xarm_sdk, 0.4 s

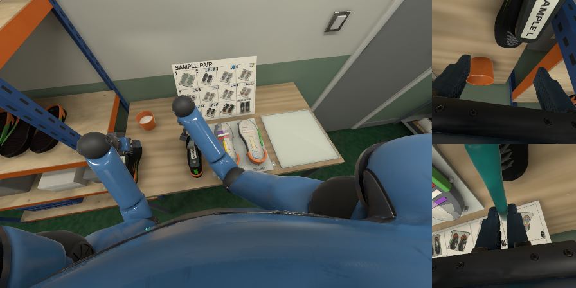R 551 14 113, 35 -8 -93, 20 98 -1, 15. L 472 309 144, 51 12 -85, -3 99 13, 94. Base. Head -10 60. Camera 96 -11 702, 49 -9 -87, -18 -98 0
right.set_servo_cartesian([550.5, 13.9, 112.6, -179.5, 21.0, 168.4])
right.set_gripper_position(132)
left.set_servo_cartesian([472.5, 309.1, 144.0, 171.5, 30.6, 177.2])
left.set_gripper_position(850)
base.move(0.0, 0.0, 0.0)
head.move(-10.2, 60.1)

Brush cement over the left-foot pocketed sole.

right.set_servo_cartesian([587.3, 85.6, 73.5, -179.8, 4.0, 177.3])
right.set_gripper_position(3)
left.set_servo_cartesian([472.5, 309.0, 144.0, 171.6, 30.6, 177.2])
head.move(-10.3, 60.0)
